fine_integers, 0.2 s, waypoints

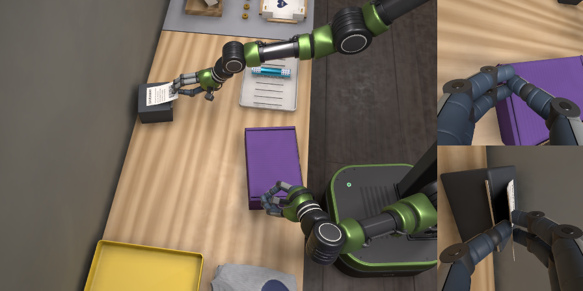R 870 -220 102, 95 6 -31, 31 2 95, 0, tips 0 -5 145, 12 8 146, -12 7 147. L 604 198 162, 55 -45 -71, -28 -89 35, 0, tips 0 5 145, 12 -4 146, -12 -3 146. Base. Camera 717 606 1186, 1 -49 -87, -100 2 -3
87006,-22026,10224,14001,14901,10805,0,0,-520,14465,1151,798,14616,-1152,703,14672,60449,19815,16192,25493,-2196,8737,0,0,497,14462,1151,-380,14610,-1152,-330,14617,0,0,0

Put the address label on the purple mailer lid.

86594,-22026,13518,13992,14881,10815,0,0,445,14019,1151,132,14330,-1152,-136,14318,60391,19824,16218,25490,-2195,8742,0,0,430,14357,1152,-301,14531,-1152,-131,14565,13,2,-1
